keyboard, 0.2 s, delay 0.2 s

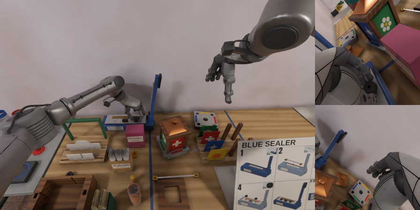R 191 259 388, 0 100 0, -10 0 100, 104, tips 9 -10 133, 25 112 135, 7 113 135, -11 113 131. L -124 583 569, 0 100 0, -100 0 3, 25, tips 15 -32 134, 26 -74 135, 7 -71 135, -10 -44 70. Base. Head -6 40. Camera 668, 0 65 76, 100 0 0

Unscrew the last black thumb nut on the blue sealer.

R> a1 s1 L> a1 s1 q21 x19 thumb 1 -9 -3 index -1 6 -1 middle 0 6 -1 ring 0 1 -4
